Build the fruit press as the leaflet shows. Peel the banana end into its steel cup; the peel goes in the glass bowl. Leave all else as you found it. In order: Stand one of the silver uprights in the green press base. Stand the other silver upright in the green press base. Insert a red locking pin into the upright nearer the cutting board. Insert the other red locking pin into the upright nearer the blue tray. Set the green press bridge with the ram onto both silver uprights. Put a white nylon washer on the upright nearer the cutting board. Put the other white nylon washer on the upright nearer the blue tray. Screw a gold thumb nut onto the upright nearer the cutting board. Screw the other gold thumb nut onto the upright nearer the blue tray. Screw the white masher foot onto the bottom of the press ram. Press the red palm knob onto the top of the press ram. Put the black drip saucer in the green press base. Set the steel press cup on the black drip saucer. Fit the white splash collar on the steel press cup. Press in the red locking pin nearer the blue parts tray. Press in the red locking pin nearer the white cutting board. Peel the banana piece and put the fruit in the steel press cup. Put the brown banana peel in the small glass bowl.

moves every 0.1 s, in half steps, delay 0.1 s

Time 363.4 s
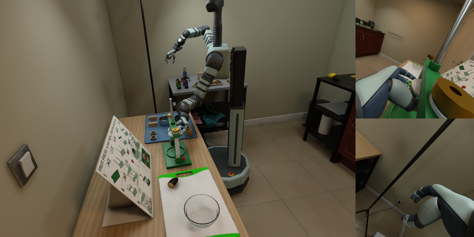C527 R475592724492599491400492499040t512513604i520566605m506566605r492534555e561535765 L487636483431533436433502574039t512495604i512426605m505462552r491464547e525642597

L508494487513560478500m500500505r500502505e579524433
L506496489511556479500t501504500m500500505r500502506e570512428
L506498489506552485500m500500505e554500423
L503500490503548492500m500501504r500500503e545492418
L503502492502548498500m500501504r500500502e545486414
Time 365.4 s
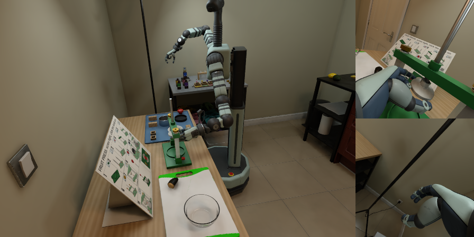C527 R475592724492599491400492499040t512513604i520566605m506566605r492534555e560535765 L487637480414530542544502590040t513497604i513425605m505463562r491466555e559624543

L503496505499490496500i500506500
L503496507496476489500t500501500i500501500
L503494509493460481500t500495500i500507500e463570581
L502492512493446477500t501487500i501513500m500500497r500500498e448572599
L502492512496436473500t501481499i501518499
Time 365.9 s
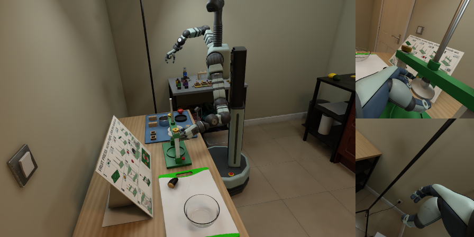C527 R475592723492599491400492499040t512513604i520566605m506566605r492534555e560535765 L487637480411540521524502597036t512495604i513428605m505463562r491466555e553637558

L502490512497436477500t502482499r500500497
L502490512500442490500t503481498i501517498m500500497e448536599
L502492510500452500500r500500498e446522589
L501494508497454506500t506483498m500500497r500500498e447512581
L501494508494452511500m500500497r500500498e444502576
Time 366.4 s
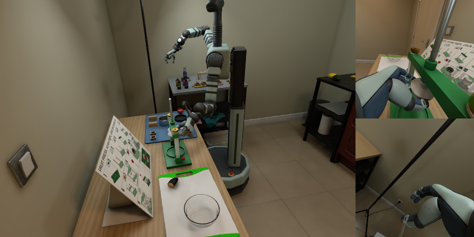C527 R475592724492599491400492499040t512513604i520566605m506566605r492534555e560535765 L487637482417549473471502596033t510492604i512430606m505463557r491466551e540645582

L502496510491448517500e430492574
L502496510489452517500m500500498r500499498
L501496506490462513500
L501494504491472509500
L504494503491476509500m500499499r500499498
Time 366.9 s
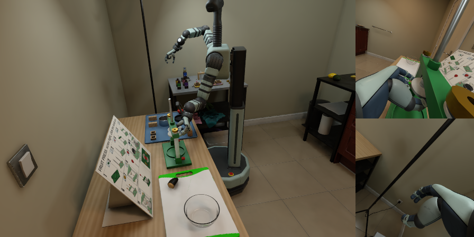C527 R475592724492599491400492499040t512513604i520566605m506566605r492534555e561535765 L487637483427536442439502579031t511491604i512431605m505463554r491465549e527642595

L502494502491476509500
L499494504493476509500
L499494504493480507500
hold
hold
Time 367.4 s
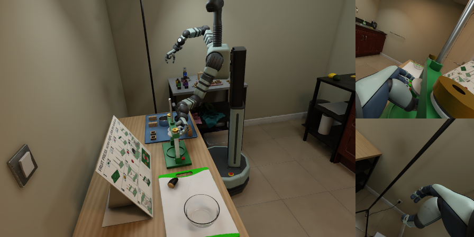C527 R475592724492599491400492499040t512513604i520566605m506566605r492534555e561535765 L486637483436529429426502567032t510492604i511432605m505462553r491464547e521640598

hold
L506494501500500500500t505487500i502511499
L504494501500502500500t502496500i501504500
L504494501t501500500i500499500
L504494501500504498500t501500500
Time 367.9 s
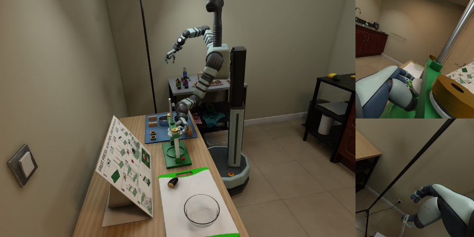C527 R475592724492599491400492499040t512513604i520566605m506566605r492534555e561535765 L486637483435529429427502568034t510493604i511431605m505462553r491464547e521640598

L506494503503508496500t501500500i500499500
L508496503507514495500
L509496497512534490500t502501500i501498500
L508496489515554482500t502505500i501494500m500501503r500501502
L508498487513560478500t502508500i502491500m500501506r500501504e581524435
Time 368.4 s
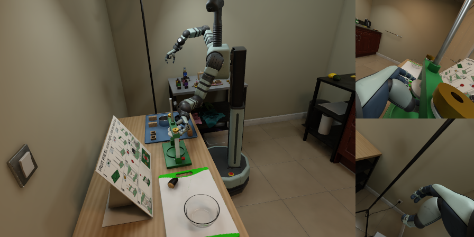C527 R475592724492599491400492499040t512513604i520566605m506566605r492534555e561535765 L487635483426536443440503580038t510496604i511428605m505462553r491464547e529643593

L508500487511554479500t502505500i501494500m500501506r500501506e572514428
L506500489507550483500m500500505e554502425
L503500490503548490500m500500504r500501504e540492423
L503502492502546498500e541484419
L503504492501548504500r500500502e537476417
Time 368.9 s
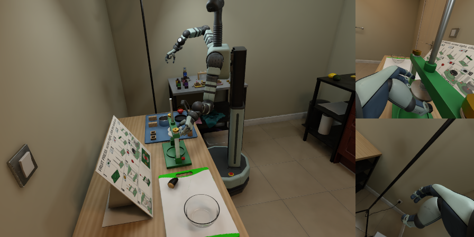C527 R475592724492599491400492499040t512513604i520566605m506566605r492534555e560535765 L488635481415551486485503599047t512501604i512420605m505464562r492466554e543643574

L503504490502556514500e543464403
L502504490502562525500e552452395
L502504490506560527500e558442398
L501502492506552525500e555430405
L501500494507542519500e542422413
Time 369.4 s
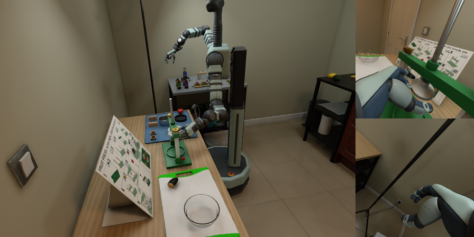C527 R475592724492599491400492499040t512513604i520566605m506566605r492534555e560535765 L488636480411537527530502595047t512501604i512420605m505464562r491466555e557631550

L500500498504526511500
L502500500
hold
hold
L500500502500498502500t500497500i500501500
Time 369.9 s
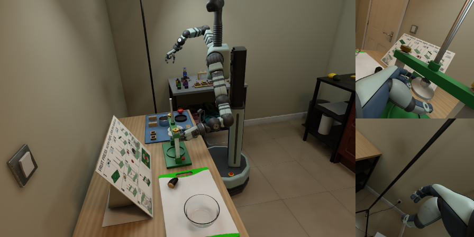C527 R475592724492599491400492499040t512513604i520566605m506566605r492534555e560535765 L487637480415531542545502589047t512501604i512420605m505464562r491466555e559623542

L496502501t500493500i500505500
hold
L500498500500498500500t500494500i500504500
L502496502500496498500t500495500i500504500
L503496505499490496500t500499500i500505500
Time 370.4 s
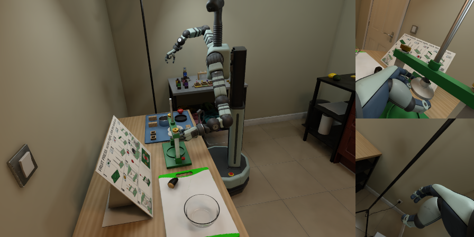C527 R475592724492599491400492499040t512513604i520566605m506566605r492534555e560535765 L487637480414530540543502590037t512495604i512426605m505464562r491466555e559625544

L503496507496476489500i501500500
L503494509495460481500t501493500i501506500e463570581
L502494512494446475500t502485500i501512500m500500497r500500497e448572599
L502492512496438473500t502481499i501517499
L502490512497436477500t502483499
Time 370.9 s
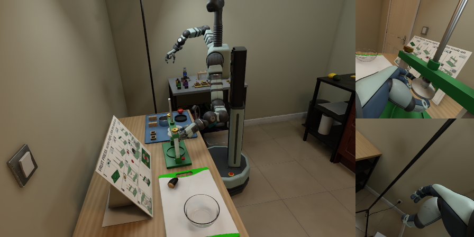C527 R475592724492599491400492499040t512513604i520566605m506566605r492534555e560535765 L487637481412547505507502600032t511491604i513430606m505463560r491466553e550640563

L500488512500442490500t503482498i501517498m500500497r500500498e448534599
L500490510500450500500t505483498i502518497r500500498e446522591
L500490510497452508500t506483498i502518497m500500497r500500498e447512581
L500492510492450513500t507483498m500500497r500500498e440502578
L500492510489448519500e428490574
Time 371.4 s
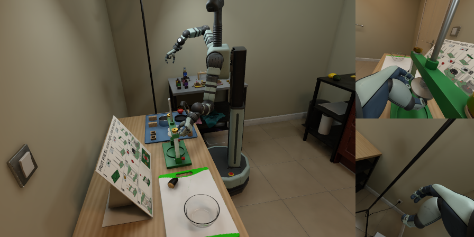C527 R475592723492599491400492499040t512513604i520566605m506566605r492534555e560535765 L487637482418548469466501594027t508487604i512433605m505463556r492466551e537645586

L500494510489452517500t505483497m500500498r500499498
L501494508490462511500
L499490504491472509500t505483497i503517497m500499498r500499498
L500488502489476508500
L499488504489476506500t506487498i503516497r500499499
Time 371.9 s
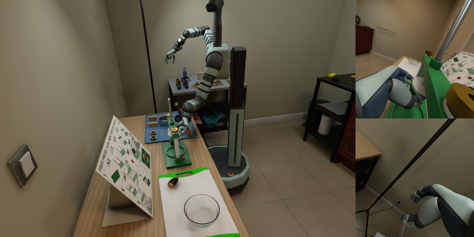C527 R475592723492599491400492499040t512513604i520566605m506566605r492534555e561535765 L487638482428535440436501577012t508477603i512441605m505463553r491465548e525642596

L497488506491476507500t505488497i502515496r500499499
L497486506491482505500
L499486504493492503500t505489497i502513496
hold
hold
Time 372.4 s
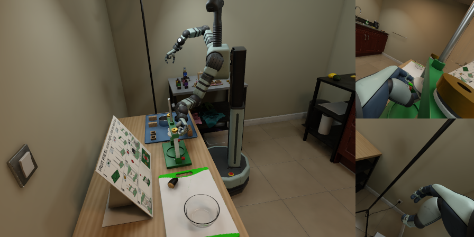C527 R475592723492599491400492499040t512513604i520566605m506566605r492534555e561535765 L486638483436529429426501567003t509470601i513446604m505462553r491464547e521639599

L504496503500500500500
hold
Lt505491498i502512497
L502494502
hold
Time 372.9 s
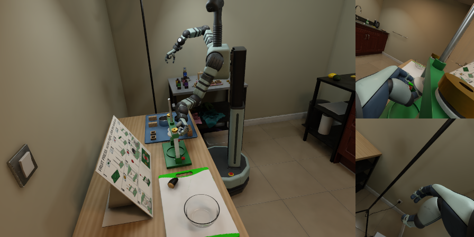C527 R475592724492599491400492499040t512513604i520566605m506566605r492534555e561535765 L487638483436529429426500567000t510468601i513449604m505462553r491464547e521639599

L502498502500500500500t504492498i502512496
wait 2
Lt504494498
Lt504494499
L500490500t503499501i501504500m500500501r500500501
L500482498498502498500t502515504i499488503m500500502r500501504
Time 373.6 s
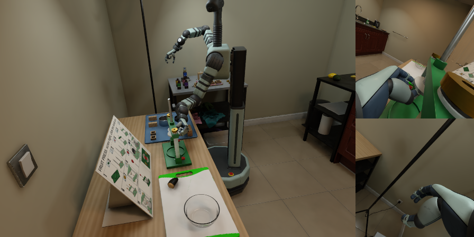C527 R475592724492599491400492499040t512513604i520566605m506566605r492534555e561535765 L487639483436529429426500567000t510464601i514452603m505462553r491464547e521639599

L500480498496502497500t502532504i498473503m500501506r500503506
L498482498496504497500t503534502i499470501m500501508r500502506
L500484500500506498500t506532500i501473499r500501505
L504488503505510497500t509522498i503483498m500500504
L508494499510526489500t505510499i501496500
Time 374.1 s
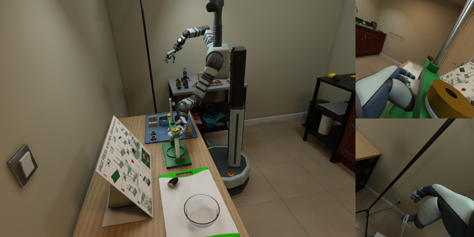C527 R475592724492599491400492499040t512513604i520566605m506566605r492534555e561535765 L486635484432531434431502572055t514507604i513415604m505464561r492466555e522640598

L510494489515548482500t500498500i500503500
L510496485515558478500t498494501i499505501m500500501
L508498487512556477500t498494501i499503500e566518435
L506498489507552479500
L503500490504546486500i500501500e524494433
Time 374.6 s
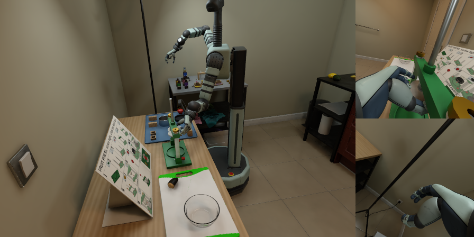C527 R475592724492599491400492499040t512513604i520566605m506566605r492534555e561535765 L487634482418549470467503594047t513502605i512420605m505464563r491466555e535644584

L503502492503544496500e521488430
L503502494500544500500e534484422
L503502492501548508500e542476411
L504506488501560518500e554462395
L503504490504564527500e563450390
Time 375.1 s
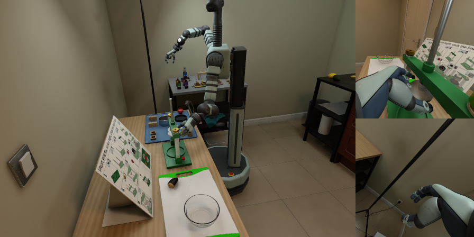C527 R475592724492599491400492499040t512513604i520566605m506566605r492534555e560535765 L487635481412547506509503600046t512501605i513420605m505464563r491466555e545639563

L501502492506556525500e566440399
L499502494507548523500e559430406
L501500494506536517500
L502500498503520509500
hold
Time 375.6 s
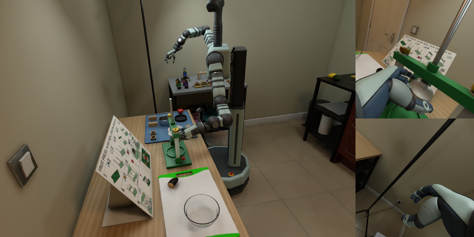C527 R475592723492599491400492499040t512513604i520566605m506566605r492534555e560535765 L487636480415531541545503589046t512501605i513420605m505464563r491466555e557624543

hold
hold
L502502502502498502500t500498500i500504500
L500506502t500496500i500506500
L500506502t500496500
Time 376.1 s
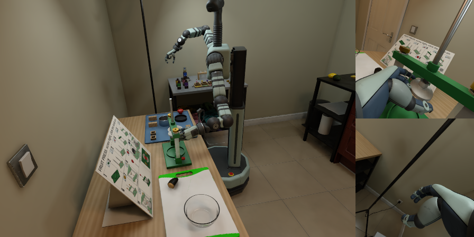C527 R475592724492599491400492499040t512513604i520566605m506566605r492534555e560535765 L487636480414530541544503590043t512500605i513424605m505464562r491466555e556624543

L502502502500498500500t500496500i500506500
L502498502500496498500t500496500i500506500
L501496504499490496500i500501500
L503496507496476489500t500497500
L504496511495460481500i500505500
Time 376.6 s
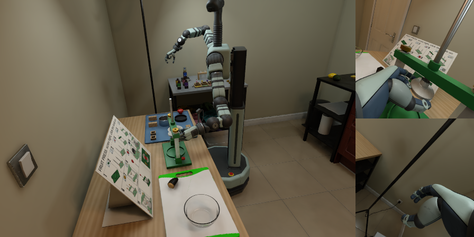C527 R475592723492599491400492499040t512513604i520566605m506566605r492534555e560535765 L487637480412536530533502594037t512495605i513427605m505464562r491466555e555629548

L504492513493448477500t501491500i501512500m500500498r500500498
L502490512496440475500t501485499i501519498m500500497
L500488512497436477500t502484499r500500497
L500488512498442488500t503482498i502519497m500500497e450536600
L500488512498450498500t504482498i502518497m500500497r500500498e447522593
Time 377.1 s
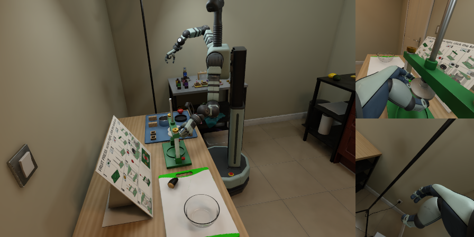C527 R475592723492599491400492499040t512513604i520566605m506566605r492534555e560535765 L487637481416551484483502598030t510491604i512432605m505464559r492466552e545643573

L500490510497452506500r500500498e449512581
L502490510494450513500t505484498i502519497m500500497r500500498e444502578
L502492512489446519500r500500498e430492576
L500494512485442522500e423480569
L498494514480434523500t506485498m500500498r500499498e418470558
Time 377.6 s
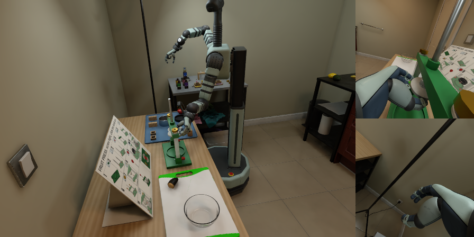C527 R475592723492599491400492499040t512513604i520566605m506566605r492534555e561535765 L486637482423539449445501584025t509488604i511436605m505464555r492466550e529643593

L498492512483444518500t504483498i503518497e433470538
L501488508489470506500t504484497i503516496m500499498
L502486500494490501500t504486497i503516496r500499499
Lt504489498i503515497
L502484500t504491498i502513497r500499499
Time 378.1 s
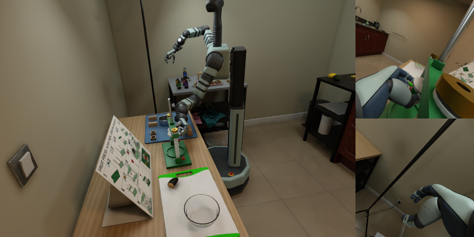C527 R475592723492599491400492499040t512513604i520566605m506566605r492534555e561535765 L487638483436529429426501567007t510474602i513447604m505463553r491465548e521639599

L501496504500500500500t504491499i502513497
Lt504491498i502514496
Lt503492498i502512496
Lt503493498i502510497
hold
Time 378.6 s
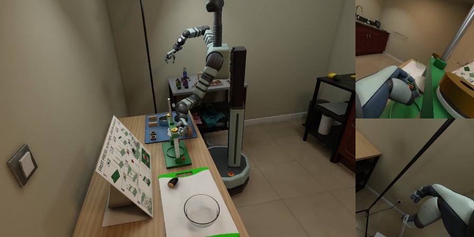C527 R475592724492599491400492499040t512513604i520566605m506566605r492534555e561535765 L487639484436530429425499567000t512466601i514455602m505463553r491464547e521639599

L502498502500500500500t502495499i501509497
Lt502494499i501510497
hold
Lt502493498i502510496
Lt502492498i502511496
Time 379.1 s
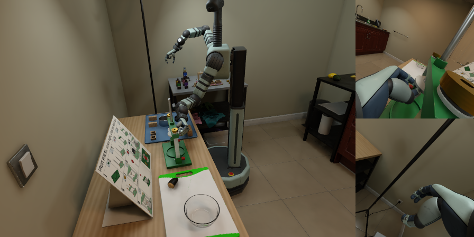C527 R475592724492599491400492499040t512513604i520566605m506566605r492534555e561535765 L487639484436530429425499567000t512465602i514457603m505463553r491464547e521639599

L501492496t502495498i502508497
L499482496494502497500t500509502i499493502m500500502r500501503
L497476493492504497500t500528503i498473503m500501506r500501505
L497476493494504497500t500535502i498464502m500501508r500502508
L501478494496504497500t502533500i500466499
L504482501501508496500t505524498i502477497m500500504
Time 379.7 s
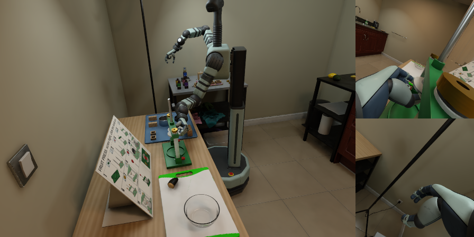C527 R475592724492599491400492499040t512513604i520566605m506566605r492534555e561535765 L486637483435529430427502568033t509492605i512428607m505464560r492466553e521640598

L508490501507520491500t504511498i501492498
L509492493513542484500t501499500i500502500
L508494485515558478500t499494501i499506501
L508496485512556477500e571522434
L506496489509552479500e553510433
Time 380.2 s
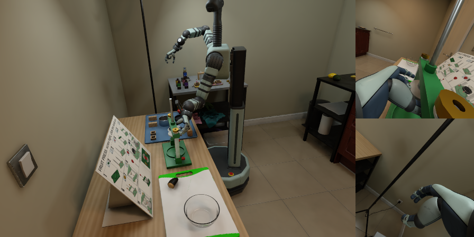C527 R475592724492599491400492499040t512513604i520566605m506566605r492534555e561535765 L487634483422543456452503588049t513503604i513419605m506464562r492466555e533644589

L505498491506548485500i500501500e528496435
L503500492503546494500e518488432
L503502492500544500500e530486426
L503502490499546506500e539480415
L504504488500556516500e552466399
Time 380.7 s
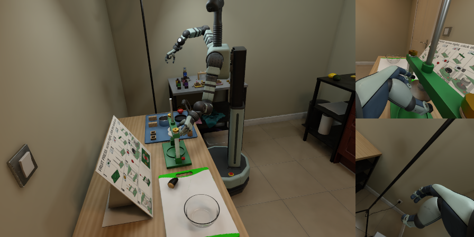C527 R475592724492599491400492499040t512513604i520566605m506566605r492534555e560535765 L487635481415552490491504599046t513501604i512420605m506464562r492466555e541641570

L502504490502564525500e561452390
L501502492506560527500e564442396
L499500492507552523500e561432404
L499500494505540519500e547428416
L500500498504524511500
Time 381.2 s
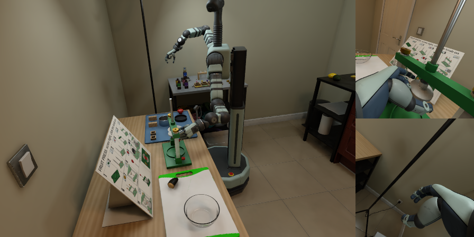C527 R475592724492599491400492499040t512513604i520566605m506566605r492534555e560535765 L487635480413535535539504592046t513501604i512420605m506464562r492466555e556626545

L504500501
hold
hold
hold
hold
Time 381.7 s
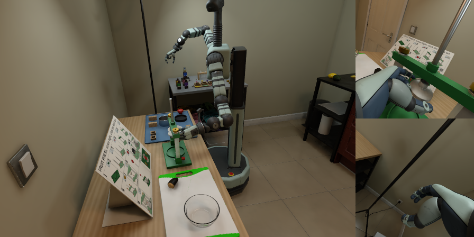C527 R475592724492599491400492499040t512513604i520566605m506566605r492534555e560535765 L487636480415532542545503589046t513501604i512420605m506464562r492466555e557623543

hold
L504498501
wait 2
Lt500499500i500501500
L500504502502500502500t500496500i500504500
L498508502t500495500i500506500
L500506502502498500500t500495500i500506500
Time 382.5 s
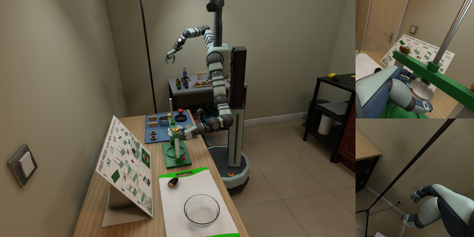C527 R475592724492599491400492499040t512513604i520566605m506566605r492534555e560535765 L487637480414530542545503589042t513498604i512424605m506464562r492466555e557623543

Lt500495500i500506500
L504498503500496500500t500495500i500506500
L501496504498490498500i500501500
L503496507496476489500t501495500i501506500
L505494509495460481500t501488500i501513500m500500498r500500498
